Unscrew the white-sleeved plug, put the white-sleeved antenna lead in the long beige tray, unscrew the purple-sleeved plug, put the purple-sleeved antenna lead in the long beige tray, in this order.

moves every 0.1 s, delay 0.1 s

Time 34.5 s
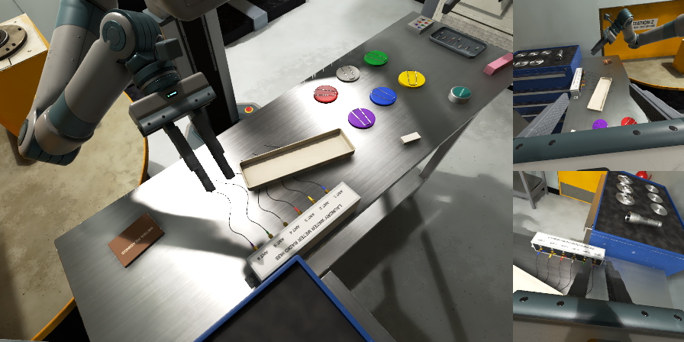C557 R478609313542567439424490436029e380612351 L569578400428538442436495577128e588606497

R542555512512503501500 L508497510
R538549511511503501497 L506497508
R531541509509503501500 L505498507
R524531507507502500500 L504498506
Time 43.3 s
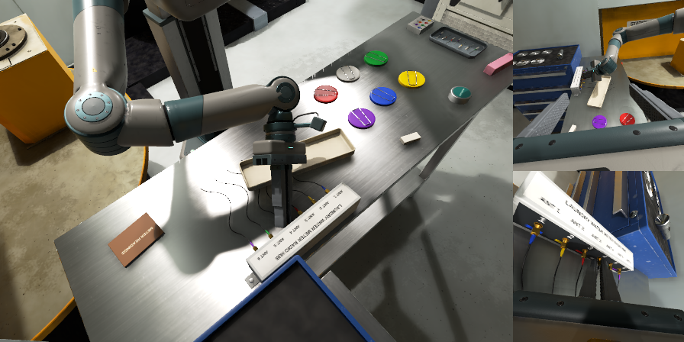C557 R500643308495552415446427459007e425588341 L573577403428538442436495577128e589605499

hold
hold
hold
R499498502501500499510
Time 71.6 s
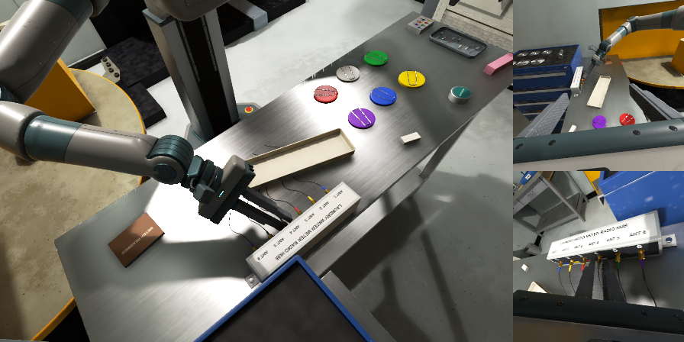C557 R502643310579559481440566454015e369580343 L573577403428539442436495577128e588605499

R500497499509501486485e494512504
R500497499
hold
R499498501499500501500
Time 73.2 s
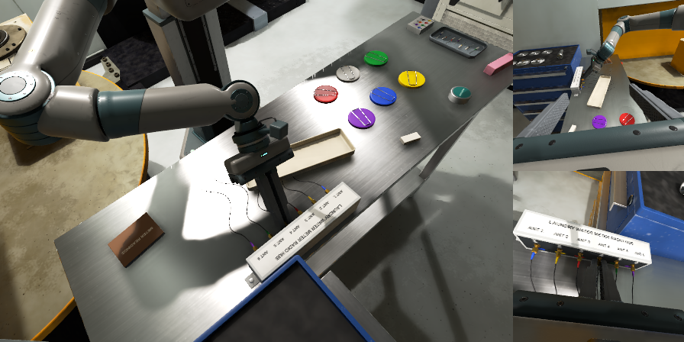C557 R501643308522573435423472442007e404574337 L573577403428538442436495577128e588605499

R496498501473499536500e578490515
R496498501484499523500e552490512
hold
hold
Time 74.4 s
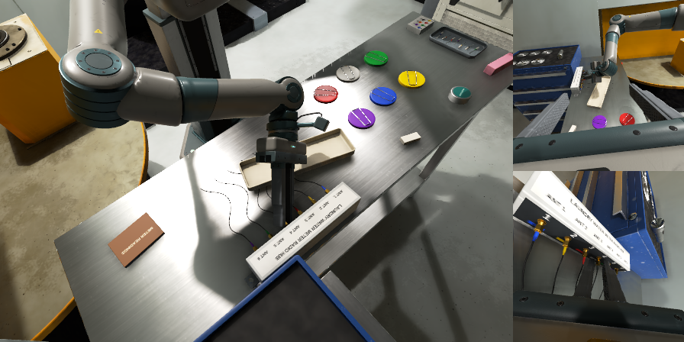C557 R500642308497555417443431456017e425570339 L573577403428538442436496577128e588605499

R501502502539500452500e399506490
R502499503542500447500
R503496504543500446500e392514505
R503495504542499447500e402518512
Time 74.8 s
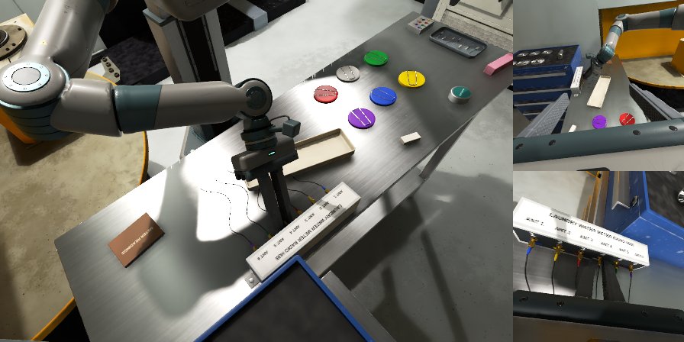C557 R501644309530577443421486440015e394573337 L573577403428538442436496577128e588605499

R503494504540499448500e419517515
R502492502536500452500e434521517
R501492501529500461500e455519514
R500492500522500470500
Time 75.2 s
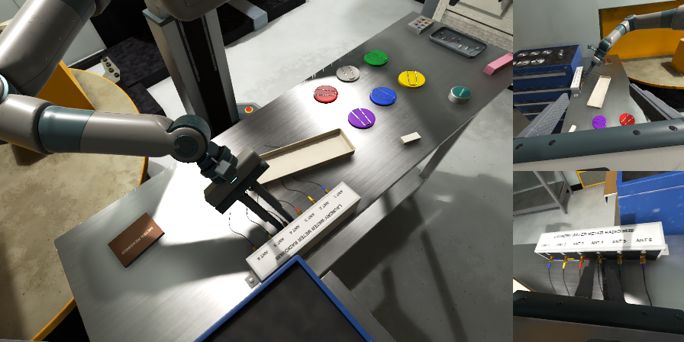C557 R502644310569567474431550447015e372578342 L573577403428539442436495577128e588605499

R500494499517500476500
R500496499513501482500e490511505
R500497499510501486485e494512504
hold
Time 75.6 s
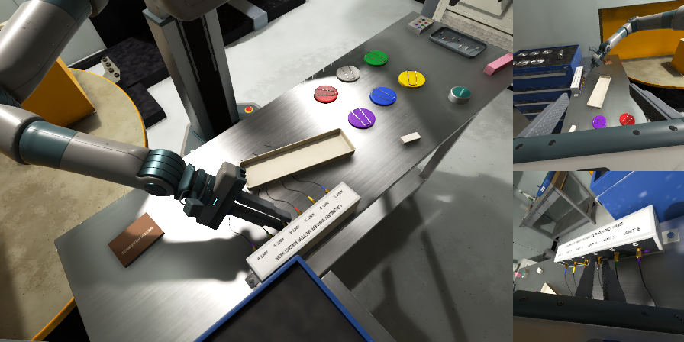C557 R502643310583553484446573458015e368580344 L573577403428539442436495577128e588605499

hold
R499498501498501502500
R499499501494500507500
R499499501488500515500e509494496
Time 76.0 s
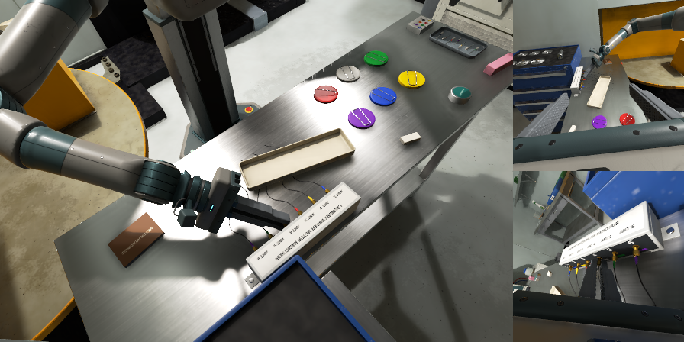C557 R502642310587548486451578462008e367582345 L573577403428539442436495577128e588605499

R499500501483500521500
R498500500478500527500
R498501500472500533500
R498501499467499540500e554487485
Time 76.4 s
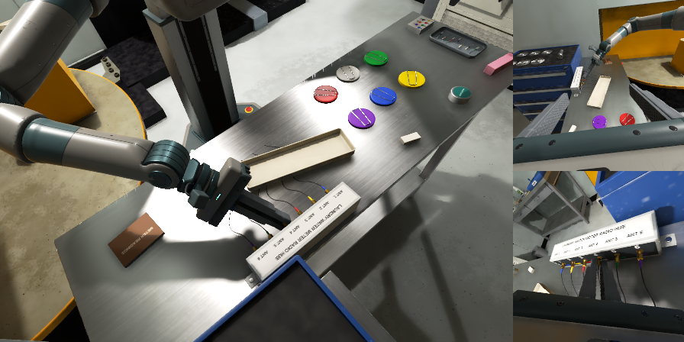C557 R502643309575562478436560452008e370580343 L573577403428539442436495577128e588605499

R497501499462499546500
R497500498459499551500
R496499498457499554500e606487492
R496498498457499555500e613488500
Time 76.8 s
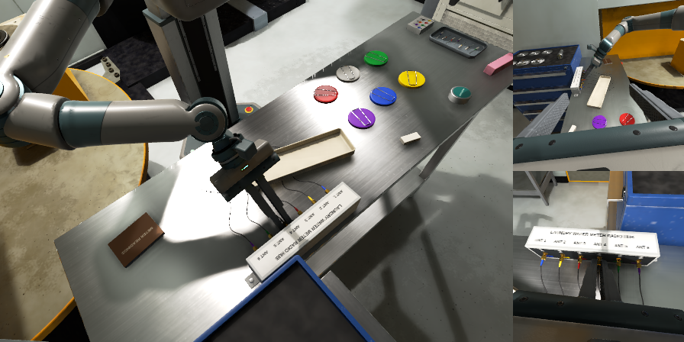C557 R501643309542576451420505440008e389576338 L573577403428539442436496577128e588605499

R496496499460499551500
R496496500466499544500e596491514
R497496501475499533500e572489514
R497496501485499520500e547491511
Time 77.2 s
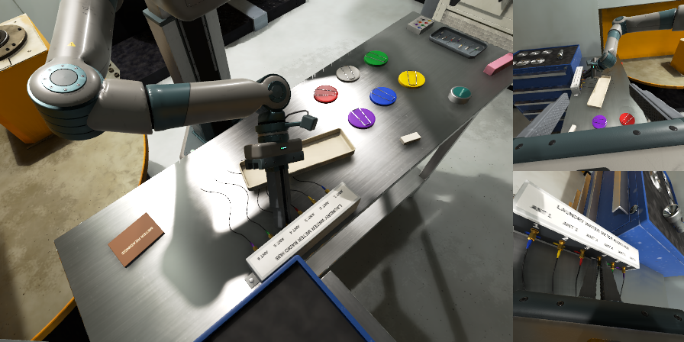C557 R500643308499557418439435455007e427573339 L573577403428538442436495577128e588605499

hold
hold
hold
hold
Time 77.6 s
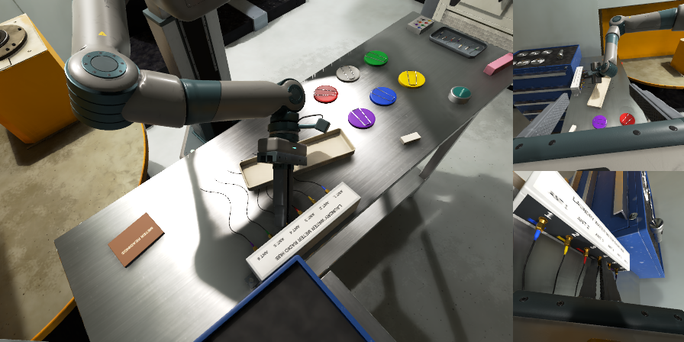C557 R500643308493550414448424460007e432571340 L573577403428538442436495577128e588605499

hold
R499497501501500499510
R500498501504500495508
R500501501513500485500
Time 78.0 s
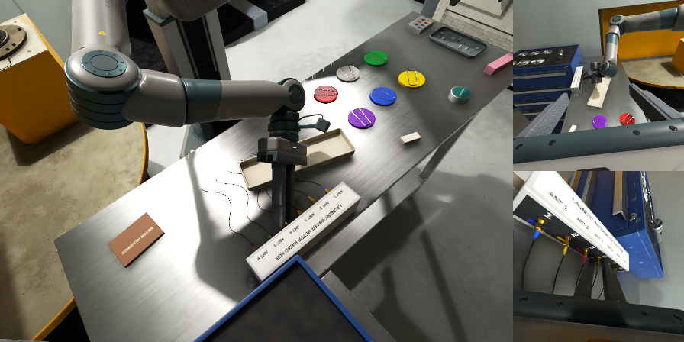C557 R500642308494551414447425460017e431571340 L573577403428538442436496577128e588605499

R501503501522500474500
R501503501532500461500e417500486
R501501502538500452500
R502499503542500447500
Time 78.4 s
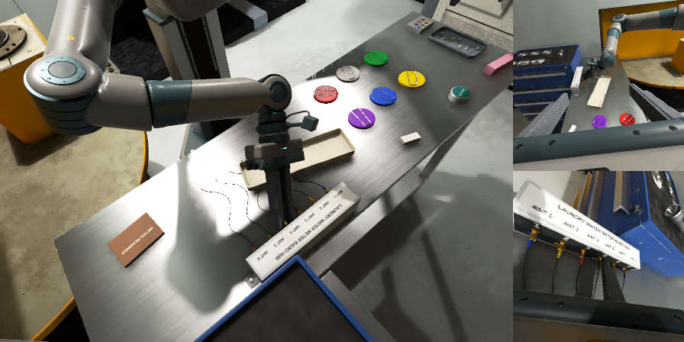C557 R500644308514571431427460444015e411571337 L573577403428538442436495577128e588606499

R503497504543500446500e392515505
R503495504542499447500e402517512
R503494504540499448500e416517516
R502493502536500452500e435522517
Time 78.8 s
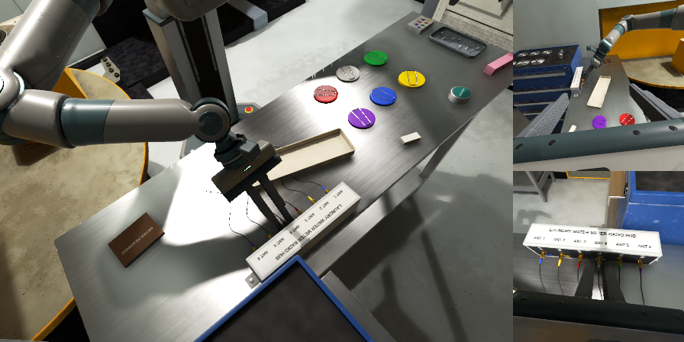C557 R502644310556575464424529442015e381576340 L573577403428538442436496577128e588605499

R501492501529500461500e456520514
R500492499523501469500e472514510
R500494499518501476500e483511507
R500496499513501482500e490510505
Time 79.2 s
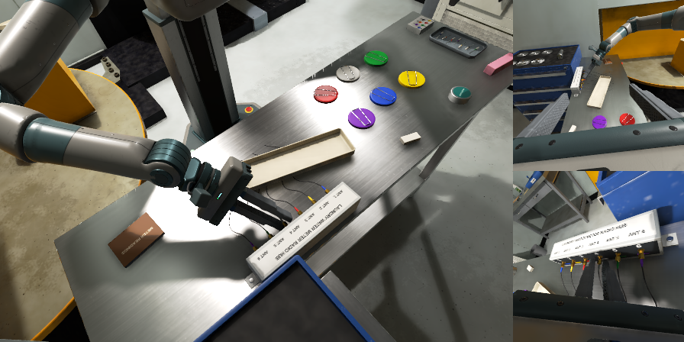C557 R502643310579558481440566454015e370580343 L573577403428539442436495577128e588605499

R500497499509501487485e494512504
hold
hold
R499498501497500502500
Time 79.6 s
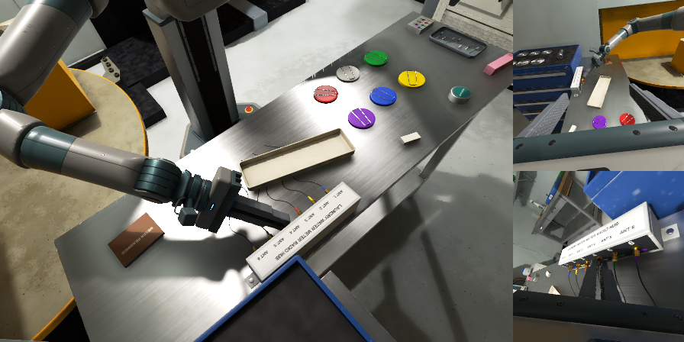C557 R502642310586548486450578462008e367583345 L573577403428539442436495577128e588605499

R499499501493500508500
R499500502487500516500
R499500501482500522500
R498501501477500528500
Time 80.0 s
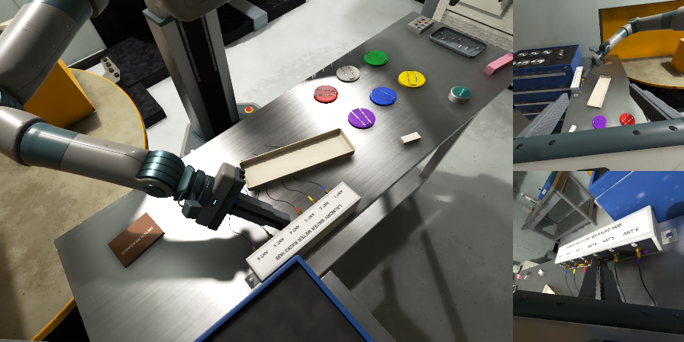C557 R502643309579558480440566455008e369581344 L573577403428539442436495577128e588605499

R498501500471499535500e542489487
R497501500466499542500
R497501499462499548500
R496500498459499552500e596485487
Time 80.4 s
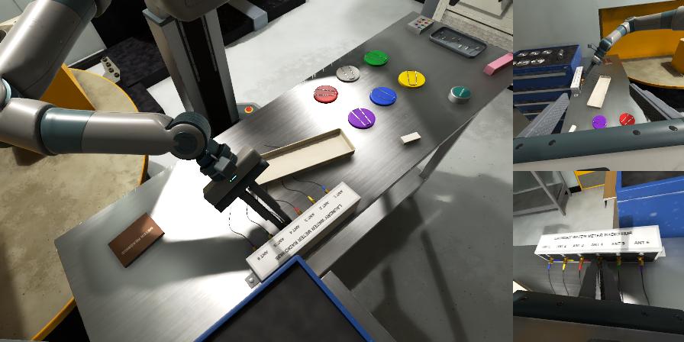C557 R501643309550575458422519441008e383578339 L573577403428539442436496577128e588605499

R496500498457499554500e609489494
R496498499457499555500e613491502
R496498500461499550500e608491510
R496497501468499542500e595485515
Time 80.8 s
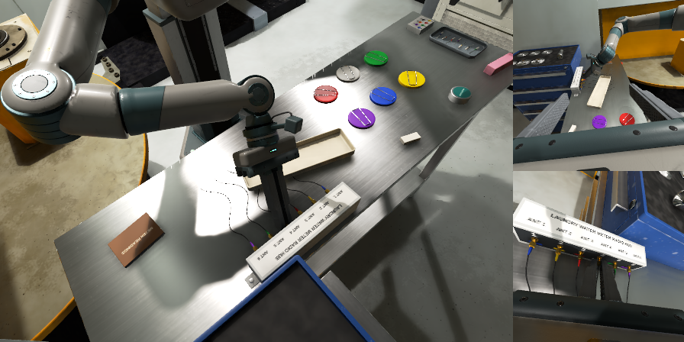C557 R500643308512568428428456446008e408575337 L573577403428538442436496577128e588605499

R496497501477499530500e569484514
Re542488510
hold
hold
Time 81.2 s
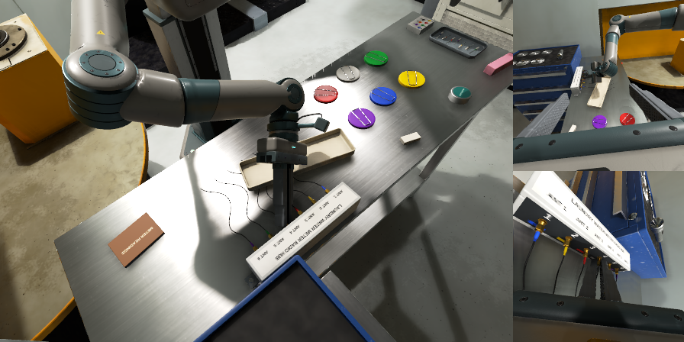C557 R500642308494550414447425460008e431571340 L573577403428538442436495577128e588605499

hold
hold
R498498502500500501510
R498498501502500499507
R499499501505500495500
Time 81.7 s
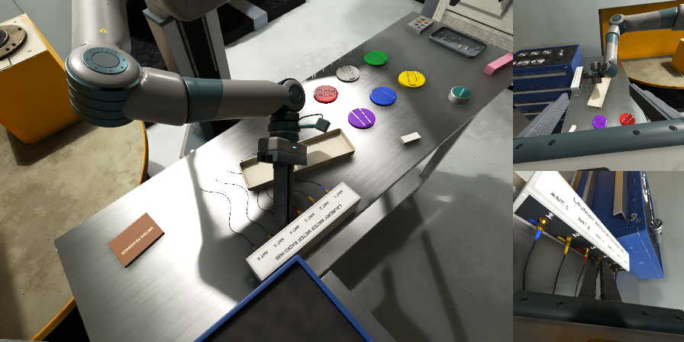C557 R500642308493549413449424461018e433570341 L573577403428538442436495577128e588605499

R500502500513500485500
R501503500522500474500
R501503501532500461500
R501501502539500452500e398506490
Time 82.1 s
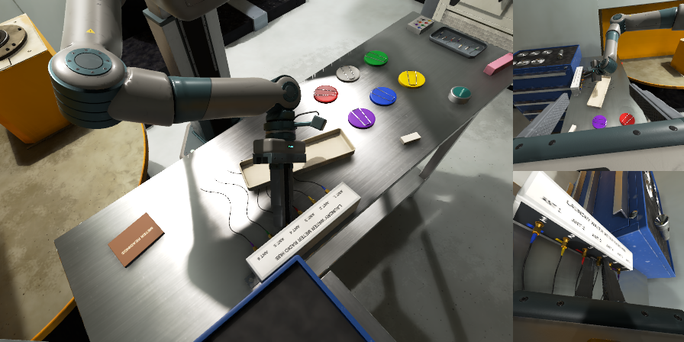C557 R500643308502561421437440451015e419569338 L573577403428538442436495577128e588605499

R502499503542500447500
R502496503542500446500
R503496504541499447500e403516511
R503494504540499448500
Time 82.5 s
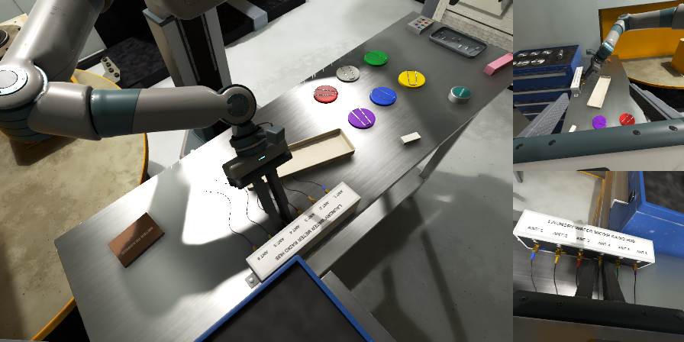C557 R501644309535577447421495439015e395572337 L573577403428538442436496577128e588605499

R502493503537500452500e435520516
R501492501530500461500e455520514
R500492499522500470500
R500493499517500477500
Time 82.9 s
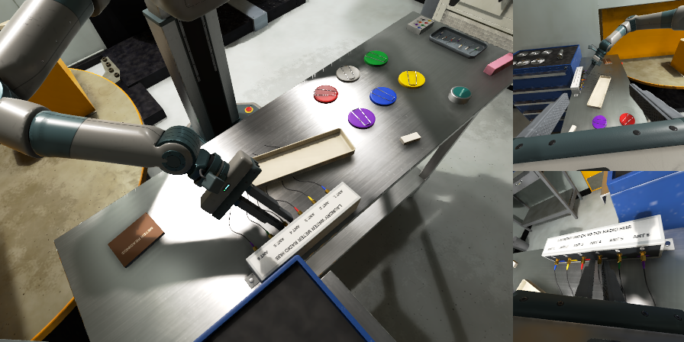C557 R502643310575563478436559451015e370579343 L573577403428539442436495577128e588605499

R500495499513501482500e490511505
R500497499510501487485
R499498500506501491500
hold
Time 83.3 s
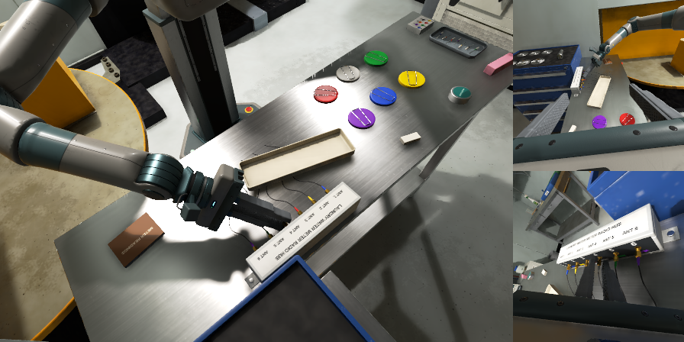C557 R502642310586550486449577461008e367582344 L573577403428539442436495577128e588605499

R500498501498500501500
R499499501494500507500
R499500502489500513500
R499500501484500520500
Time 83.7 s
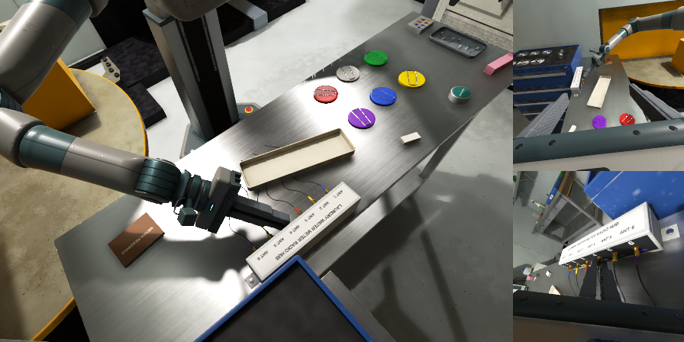C557 R502642310586549486449577461007e367581344 L573577403428539442436495577128e588605499

R499500501480500525500
R498501500474500532500
R498502500468500539500
R497501499463499545500e570486484
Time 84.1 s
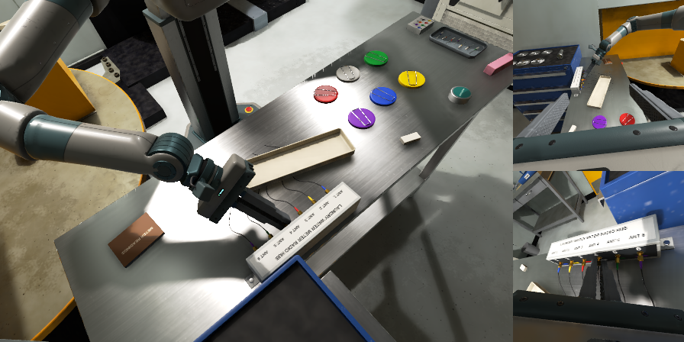C557 R502643309571566474432553449007e372579342 L573577403428539442436495577128e588605499

R497501498459499550500
R496500498458499554500
R495499499457499555500e614488499
R495498500459499553500
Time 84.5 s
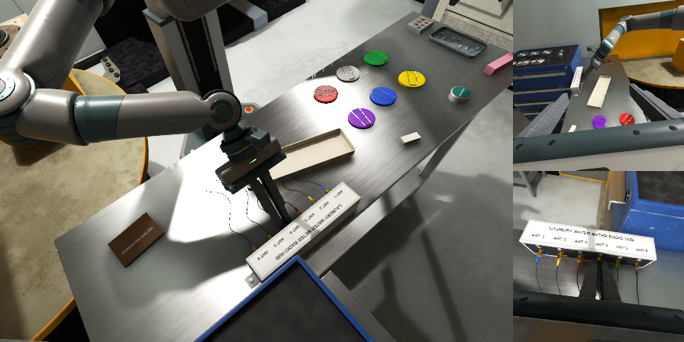C557 R501643309533576444421490440007e395575337 L573577403428538442436496577128e588606499

R495498501465499546500e597492513
R495497502473499536500e578489515
R495498502484499523500e552489512
R496498503e527493507
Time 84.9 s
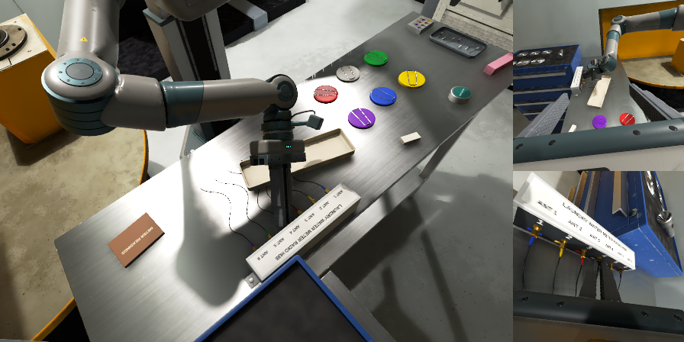C557 R500642308496553415444429458007e430571340 L573577403428538442436495577128e588605499

hold
hold
hold
R498499501501501499510
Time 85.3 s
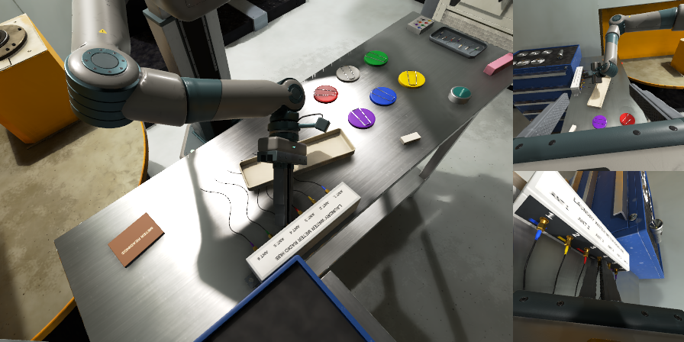C557 R500642308494550413449424460007e433570341 L573577403428538442436495577128e588605499

R499499500505501495508
R499500500513500485500
R500502500522500474500
R500504500532500462500e417502486
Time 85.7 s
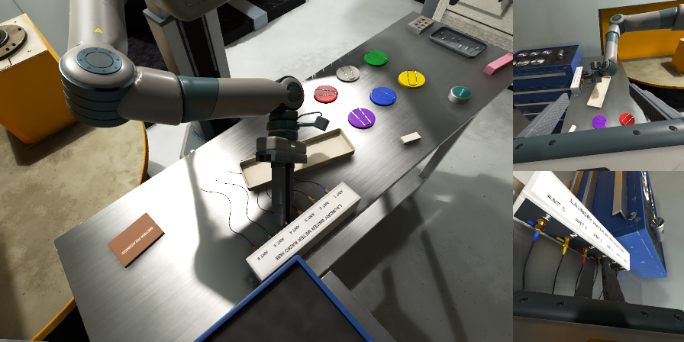C557 R500642308496553415445428458015e430570340 L573577403428538442436496577128e588605499

R502502502539500452500e400506490
R502500503542500447500
R503497504542499446500e391516505
R503495505542499447500e401519512
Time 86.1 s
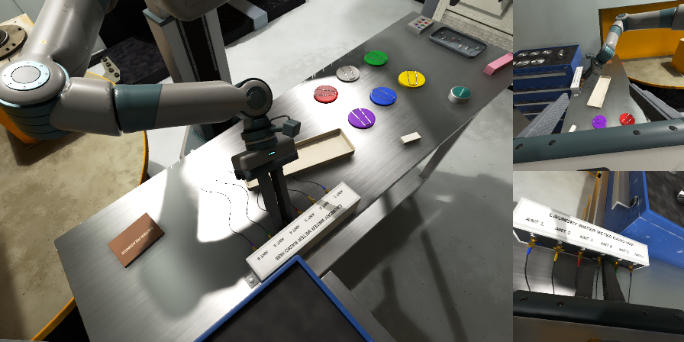C557 R501644308524575439423477441015e403571337 L573577403428538442436495577128e588605499

R503494504540499448500e418517515
R502492503537500452500e434522517
R501492501529500461500e455519514
R500493500522500470500
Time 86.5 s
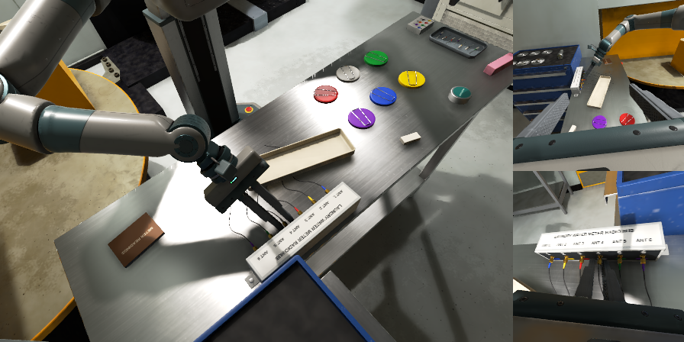C557 R502644310565570471429544445015e376576341 L573577403428539442436495577128e588606499

R500494499517500477500
R500496499513501482500e490511505
R500497499510501486485
hold
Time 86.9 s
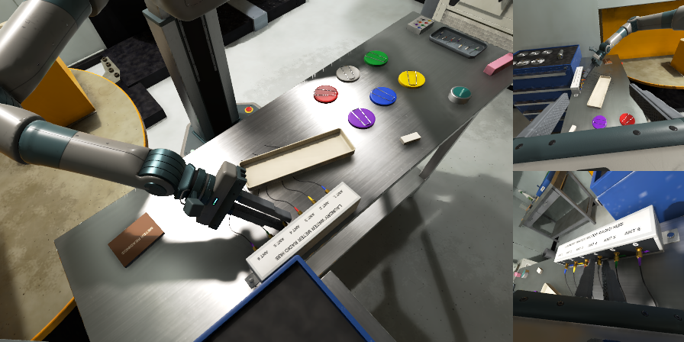C557 R502642310584552485447574459015e367581344 L573577403428539442436495577128e588605499

R499497500
R500498502499500501500
R499499502495500506500
R499500502490500513500
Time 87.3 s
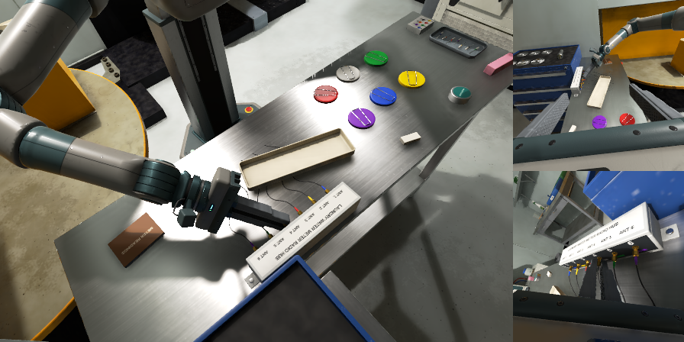C557 R502642309586549486450578461008e367581344 L573577403428539442436495577128e588605499

R499501502484500520500
R499501501479500526500
R498502501473500533500
R498502500468500539500
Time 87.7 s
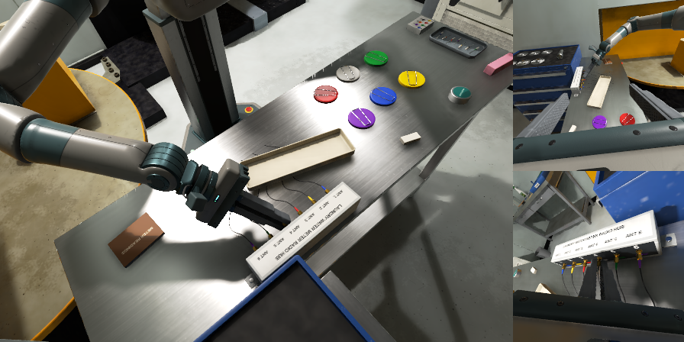C557 R502643309577561479438562452008e370579343 L573577403428539442436495577128e588605499

R497501499463499545500e570486484
R496501499460499550500
R496500499457499554500
R495499499457499555500e613490499
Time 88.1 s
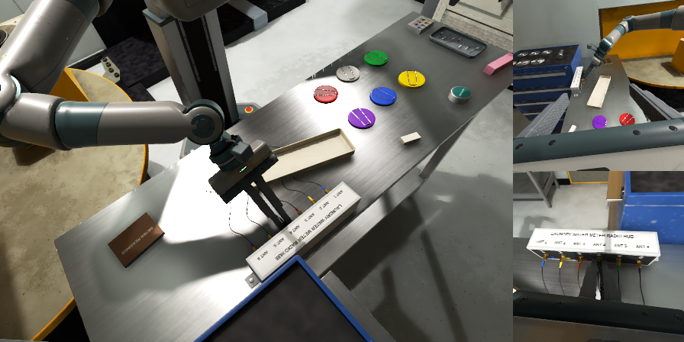C557 R501643309544576453421509440007e387576338 L573577403428539442436496577128e588606499

R495498500459499553500e609494507
R495497502465499545500e596494513
R495497502473499535500e578490515
R495497503483500523500e552491512
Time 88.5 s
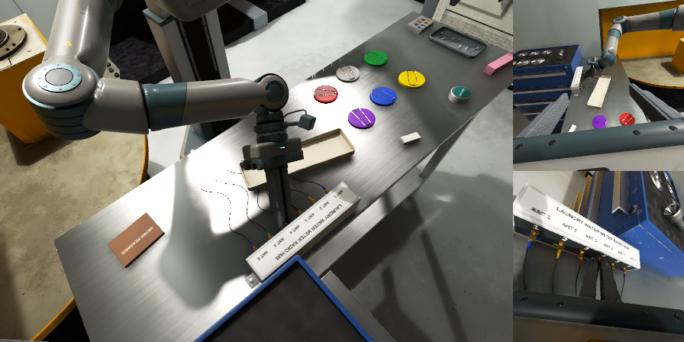C557 R500643308504561421435441451007e420573338 L573577403428538442436495577128e588605499

Re528493507
hold
hold
hold
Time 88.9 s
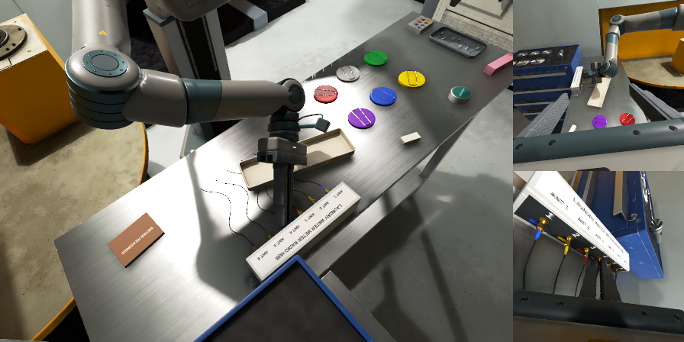C557 R500642308494549413449424461007e433571341 L573577403428538442436495577128e588606499

hold
R498498502502501498510
R499499501505501495508
R500500500513500485500
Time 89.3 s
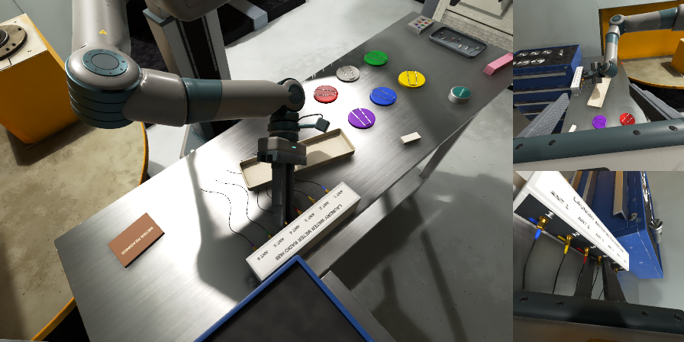C557 R500642308494550414447425460017e432570340 L573577403428538442436496577128e588605499

R501502499522500474500
R501503500532500461500e417500486
R502502502539500452500
R502499503542500447500
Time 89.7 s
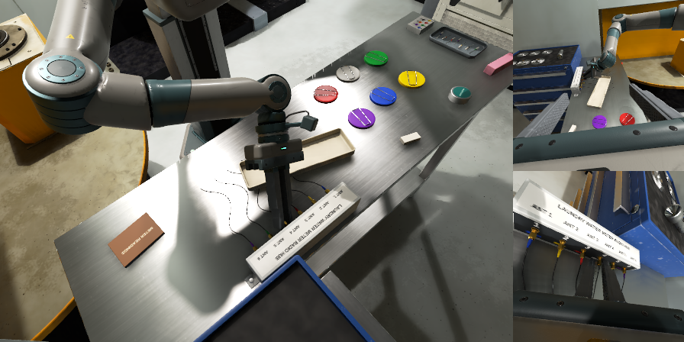C557 R500644308514571431428460444015e411570337 L573577403428538442436495577128e588605499

R503496504542500446500e391516505
R503494504541500447500e402518512
R503493504540500448500e419516515
R502492502537500452500e434521517
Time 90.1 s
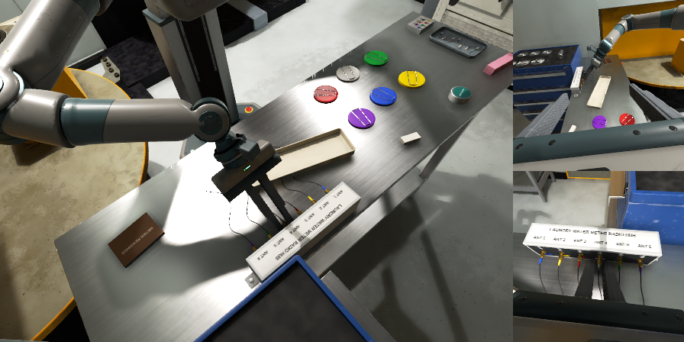C557 R502644310556575463424528442015e381575340 L573577403428538442436496577128e588605499

R501492501530500461500e454519514
R500492499522500469500e472515510
R500494499517500476500e483511507
R500496499513501482500e490510505
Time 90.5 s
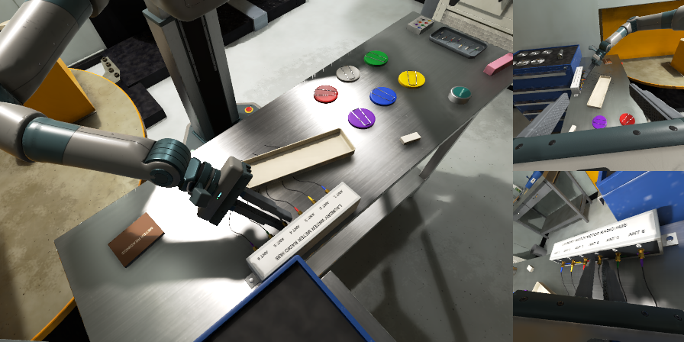C557 R502643310581556482442569456015e369580344 L573577403428539442436495577128e588605499

R500497499509501487485e494511504
R500497499505501492500
hold
R500498500498500502500
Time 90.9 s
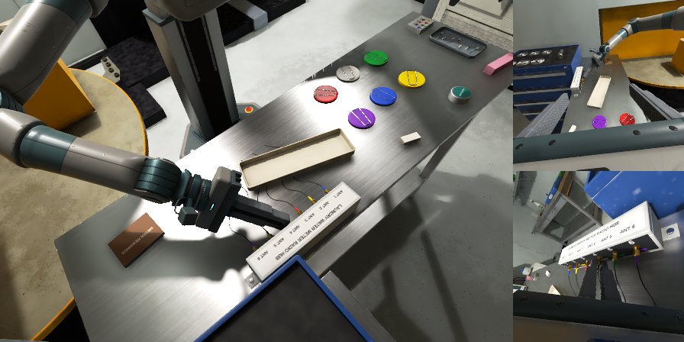C557 R502642310587548486450578462008e367583345 L573577403428539442436495577128e588605499

R499499500494500507500
R499499501488500514500
R499500500483500521500
R499500500478500527500
